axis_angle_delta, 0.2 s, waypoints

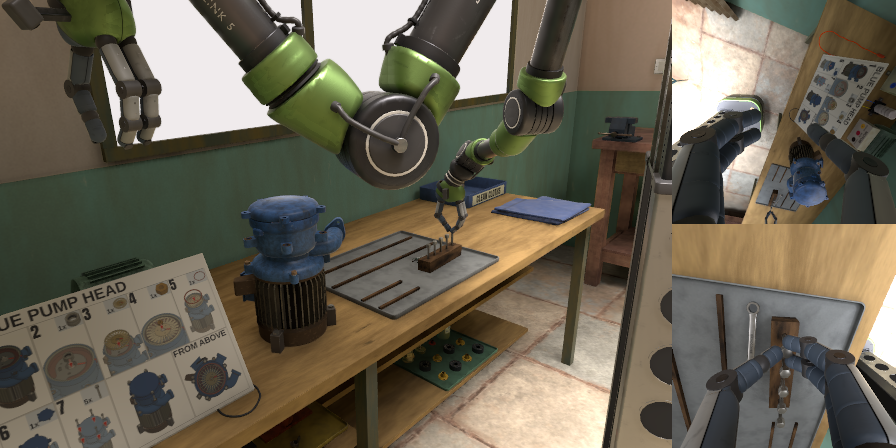R 398 -565 97, -7 1 -100, -99 9 7, 0, tips 0 -10 144, 12 7 146, -12 8 146. L 474 509 538, 0 0 -100, 100 -6 0, 50, tips 0 34 145, 12 -33 147, -12 -33 146. Base. Camera 5 854 592, 47 -83 -31, -87 -48 -4

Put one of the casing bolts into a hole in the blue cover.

right position: 0.0 0.0 2.8; rotation: -0.82 0.55 0.13 0.1; gripper: 0.0; thumb: 0.0 0.9 -0.4; index: 0.0 -0.7 -0.3; middle: 0.0 -0.7 -0.3
left position: 0.0 0.0 0.0; gripper: 5.0; thumb: 0.0 0.0 0.0; index: 0.0 0.0 0.0; middle: 0.0 0.0 0.0
base: 0.0 0.0 0.0
